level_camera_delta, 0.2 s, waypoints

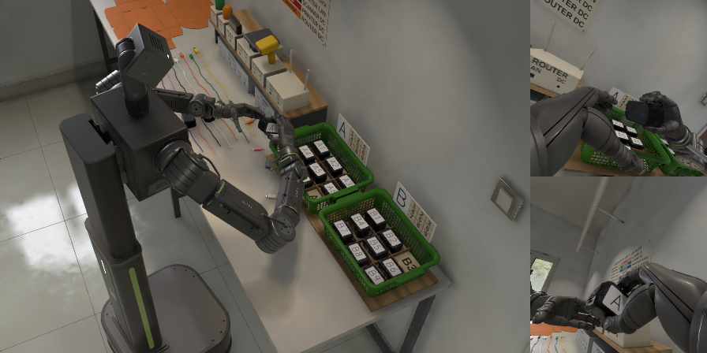R 39 1328 1474, -51 26 82, 27 -86 44, 42, tips 13 11 104, 18 65 105, 4 65 105, -11 65 102, -23 65 92. L -29 1354 1519, 62 20 -76, -78 14 -61, 81, tips 13 11 103, 18 -91 103, 3 -92 104, -10 -92 101, -23 -90 85. Base. Camera 2370, 1 73 68, 100 -1 0

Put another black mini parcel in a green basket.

R520516521468511503485t500520497i500491499m500494499r500498499l500499500 L480535532536506487500t500493501i500502500m500501501r500500500l500500501 B500500500
